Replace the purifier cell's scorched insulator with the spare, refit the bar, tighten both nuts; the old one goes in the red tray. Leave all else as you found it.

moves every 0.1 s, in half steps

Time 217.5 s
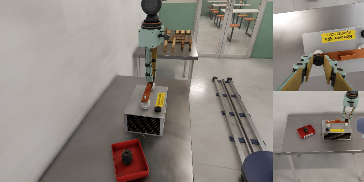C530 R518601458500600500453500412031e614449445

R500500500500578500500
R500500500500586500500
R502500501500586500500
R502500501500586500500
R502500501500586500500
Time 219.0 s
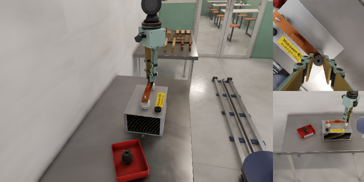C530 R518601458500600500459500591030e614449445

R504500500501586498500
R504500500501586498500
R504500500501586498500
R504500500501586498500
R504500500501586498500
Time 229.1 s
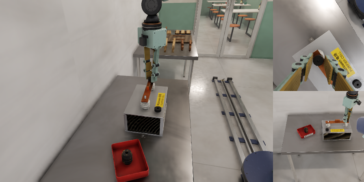C530 R518601458500600500558500419041e614449445

R500500500500444500500
R499500502500424500500
R499500502500414500500
R500500500500412500500
R500500500500412500500
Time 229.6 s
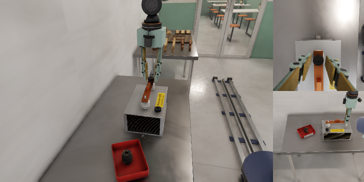C530 R518601458500600500595500470043e614449445

R500500500500412500500
R500500500500414500500
R500500500500414500500
R500500500500414500500
R500500500500414500500
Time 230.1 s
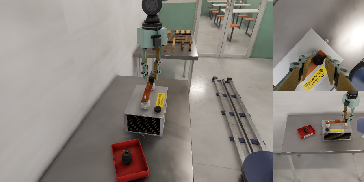C530 R518601458500600500589500546043e614449445

R500500500500414500500
R500500500501412498500
R500500500501412498500
R500502500500414500500
R502500501500414500500
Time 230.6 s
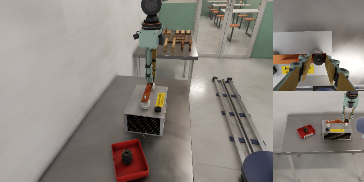C530 R518601458500600500531500595043e614449445

R500500500500414500500
R500500500500414500500
R500500500500412500500
R500500500500412500500
R500500500500414500500
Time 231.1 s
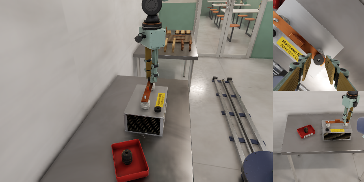C530 R518601458500600500455500589043e614449445

R500500500500414500500
R500500500500414500500
R500500500500414500500
R500500500500414500500
R500500500500414500500
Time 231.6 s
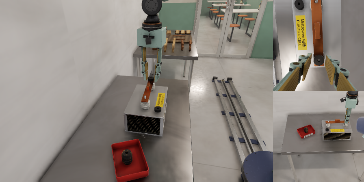C530 R518601458500600500405500533043e614449445

R500500500500414500500
R500500500500414500500
R500500500500414500500
R500500500500412500500
R500500500500412500500
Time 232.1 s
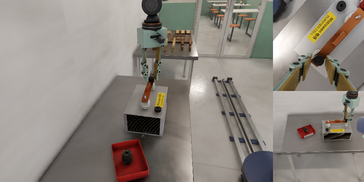C530 R518601458500600500410500457043e614449445

R500500500500414500500
R500500500500414500500
R500500500500430500476
R500500500500462500500
R500500500500506500500
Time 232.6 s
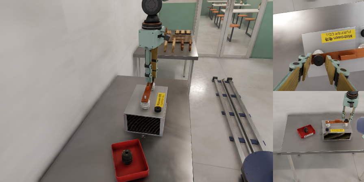C530 R518601458500600500452500412043e614449445

R500500500500550500500
R500500500500576500500
R500500500500584500500
R500500500500586500500
R500500500500586500500
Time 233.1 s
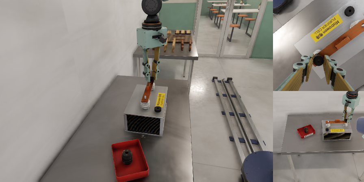C530 R518601458500600500411500454030e614449445

R502500501500586500500
R502500501500586500500
R502500501500586500500
R502500501500586500500
R502500501500586500500
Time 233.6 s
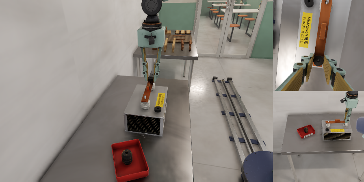C530 R518601458500600500404500529029e614449445

R502500501500586500500
R502500501500586500500
R504500501500586500500
R504500501500586500500
R504500501500586500500
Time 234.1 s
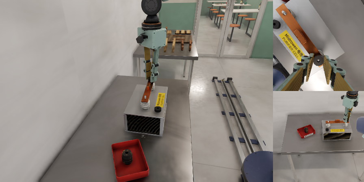C530 R518601458500600500452500588029e614449445

R504500501500586500500
R504500500501586498500
R504500500501586498500
R504500500501586498500
R504500500500586500500
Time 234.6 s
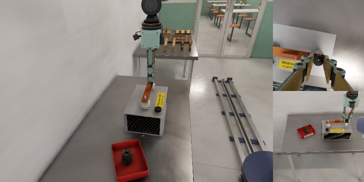C530 R518601458500600500519500598029e614449445

R504500500500586500500
R504500500501586498500
R503500499499586497500
R503500499498586499500
R503500499500586500500
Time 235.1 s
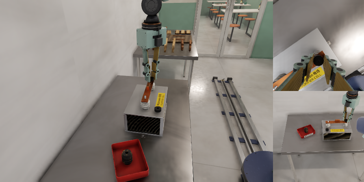C530 R518601458500600500586500551029e614449445

R503500499500586500500
R503500499498586499500
R503500499498584499500
R503500499500584500500
R503500499500586500500
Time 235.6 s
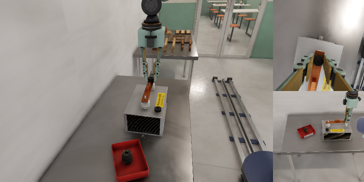C530 R518601458500600500597500477029e614449445

R501500498500586500500
R501500498500586500500
R501500498500586500500
R501500498500562500500
R501500498500528500500
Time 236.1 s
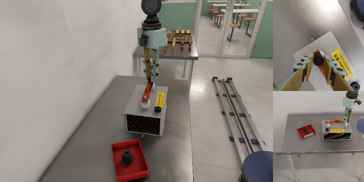C530 R518602458500600500558500419029e614449445

hold
hold
R501500498500502500513
R501500498500500500500
R501500498500486500500
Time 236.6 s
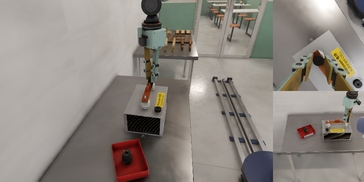C530 R518602458500600500555500417040e614449445

R500500500500466500500
R499500502500442500500
R499500502500424500500
R500500500500416500500
R500500500500414500500
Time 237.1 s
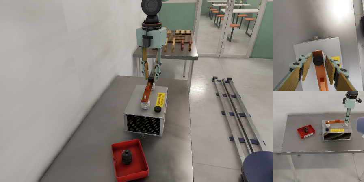C530 R518602458500600500586500449043e614449445

R500500500500412500500
R500500500498414499500
R500500500498414499500
R500500500500414500500
R500500500500412500500
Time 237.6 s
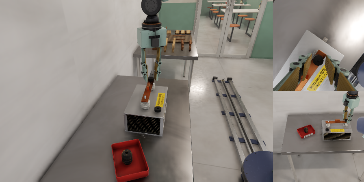C530 R518602458500600500595500531043e614449445

R500500500500412500500
R500502500500414500500
R500500500500414500500
R500500500500414500500
R500500500500414500500
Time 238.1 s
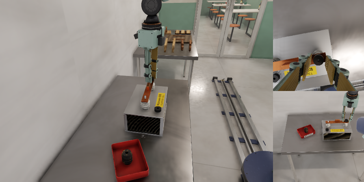C530 R518602458500600500545500589043e614449445

R500500500500414500500
R500500500500412500500
R500500500500414500500
R500500500500414500500
R500500500500414500500
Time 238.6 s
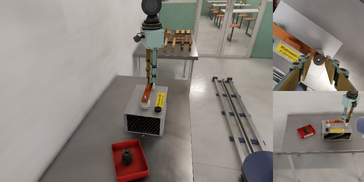C530 R518602458500600500470500595043e614449445

R500500500500414500500
R500500500500414500500
R500500500500414500500
R500500500500412500500
R500500500500414500500
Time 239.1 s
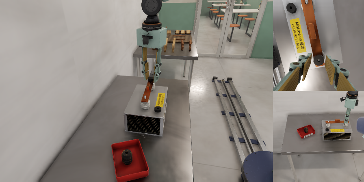C530 R518602458500600500412500547043e614449445

R500500500500414500500
R500500500500414500500
R500500500500412500500
R500500500500414500500
R500500500500414500500
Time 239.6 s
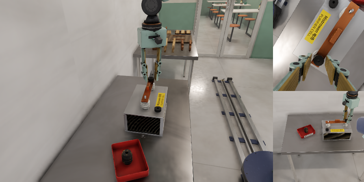C530 R518602458500600500404500471043e614449445

R500500500500414500500
R500500500500412500500
R500500500500412500500
R500500500500430500476
R500500500500462500500
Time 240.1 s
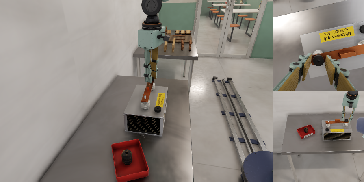C530 R518602458500600500449500414043e614449445

R500500500500506500500
R500500500500550500500
R500500500500578500500
R502500501500586500500
R502500501500586500500
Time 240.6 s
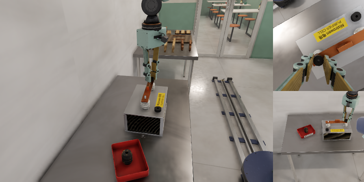C530 R518602458500600500424500435030e614449445

R502500501500586500500
R502500501500586500500
R502500501500586500500
R502500501500586500500
R502500501500586500500
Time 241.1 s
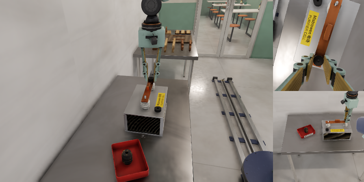C530 R518602458500600500401500514029e614449445

R502500501500586500500
R502500501500586500500
R502500501500586500500
R504500501500586500500
R504500501500586500500
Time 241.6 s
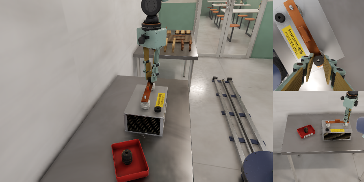C530 R518602458500600500439500579029e614449445

R504500501500586500500
R503500499501586498500
R503500499501586498500
R504500500501586498500
R504500500500586500500
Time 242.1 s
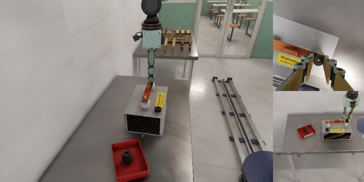C530 R518602458500600500511500599029e614449445

R504500500500586500500
R504500500501586498500
R503500499499586497500
R503500499499586497500
R503500499500586500500
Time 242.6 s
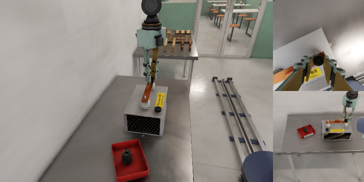C530 R518602458500600500577500563029e614449445

R503500499500584500500
R503500499500584500500
R503500499498586499500
R503500499498586499500
R503500499498586499500
